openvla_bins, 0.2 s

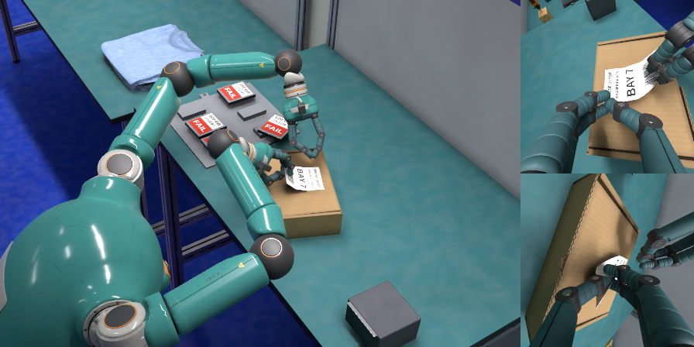R 61 -3 1811, 62 26 74, 52 -85 -13, 0, tips 0 -1 144, 12 3 144, -12 5 145. L 132 -53 1851, 26 96 7, -96 26 7, 0, tips 0 5 144, 12 -4 146, -12 -5 146. Base. Camera 1327, 2 -74 -67

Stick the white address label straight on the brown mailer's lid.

127 130 129 128 128 128 0 128 128 128 128 128 128 128 128 128 128 128 128 128 128 128 0 128 128 128 128 128 128 128 128 128 128 128 128
